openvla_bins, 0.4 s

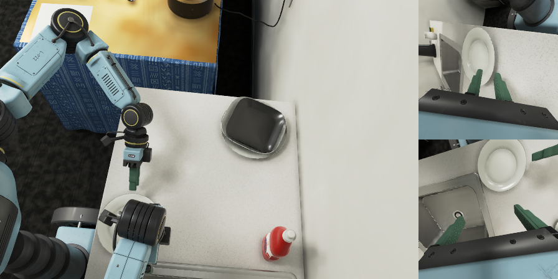R -132 239 771, -7 45 89, 7 -89 45, 110. L -224 133 991, -10 96 26, -1 -26 97, 27. Camera 1924, 7 -45 -89

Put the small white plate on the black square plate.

128 128 128 128 128 128 255 126 155 134 128 128 128 62
